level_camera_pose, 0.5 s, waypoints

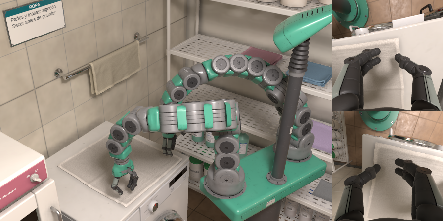R 16 1135 1475, 3 100 -4, -37 -3 -93, 32, tips 0 -25 146, 12 24 147, -12 24 147. L -172 1136 1216, 5 100 -1, -76 3 -65, 31, tips 0 25 146, 12 -24 147, -12 -24 147. Camera 2051, 0 53 85, 100 0 0
R504784619503600496463497407032t500500500i500500500m500500500 L457784554505600499424503435031t500500500i500500500m500500500

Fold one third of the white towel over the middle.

R513794614502600496460497408032t500499500 L463794550505600499422504438031t500501500
